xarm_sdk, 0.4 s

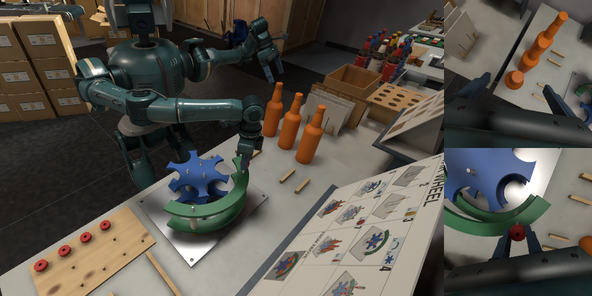R 544 65 177, 0 0 -100, -58 82 0, 29. L 313 453 303, 50 18 -85, 35 -94 0, 110. Base. Camera 919 -362 724, -57 49 -65, 63 78 3
right.set_servo_cartesian([544.3, 65.1, 177.3, 179.9, 0.1, -144.6])
right.set_gripper_position(223)
left.set_servo_cartesian([312.7, 452.7, 302.8, 179.8, -31.9, 20.5])
left.set_gripper_position(850)
base.move(0.0, 0.0, 0.0)

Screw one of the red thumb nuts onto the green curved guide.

right.set_servo_cartesian([544.9, 64.8, 160.9, 179.9, 0.1, -144.7])
right.set_gripper_position(0)
left.set_servo_cartesian([312.8, 452.7, 302.7, 179.8, -31.9, 20.5])
